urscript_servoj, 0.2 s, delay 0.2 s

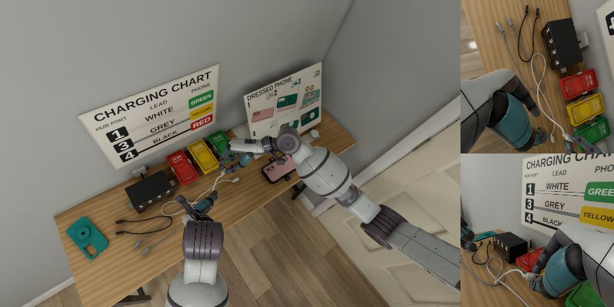R joints 43 20 -21 86 67 -59 -8, 781 -39 123, -1 58 -82, 83 46 31, 0, tips 22 45 153, 24 69 155, 9 56 79. L joints 40 27 -26 112 40 -92 140, 700 87 172, 40 -79 -47, -16 -56 81, 12, tips 22 -36 153, 23 -81 155, 9 -54 93. Torso joints 549. Base. Camera 481 244 926, 36 -36 -86, -58 -81 9
servoj([0.7570, 0.3404, -0.3686, 1.4953, 1.1691, -1.0318, -0.1380]) # right
rq_move(255) # right
set_thumb([0.022, 0.045, 0.153]) # right
set_index([0.024, 0.069, 0.155]) # right
set_middle([0.009, 0.056, 0.079]) # right
servoj([0.6997, 0.4689, -0.4456, 1.9620, 0.6967, -1.6099, 2.4361]) # left
rq_move(230) # left
set_thumb([0.022, -0.036, 0.153]) # left
set_index([0.023, -0.081, 0.155]) # left
set_middle([0.009, -0.054, 0.093]) # left
set_torso([0.549])
set_base([0.000, 0.000, 0.0000])

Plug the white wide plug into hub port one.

servoj([0.7797, 0.2867, -0.3327, 1.3741, 1.4642, -1.0800, -0.5555]) # right
set_thumb([0.023, 0.051, 0.151]) # right
set_index([0.025, 0.062, 0.153]) # right
servoj([0.6904, 0.4404, -0.4454, 1.9271, 0.7063, -1.5850, 2.4350]) # left
rq_move(231) # left
set_thumb([0.022, -0.035, 0.153]) # left
set_index([0.023, -0.081, 0.154]) # left
set_base([0.000, 0.000, 0.0001])
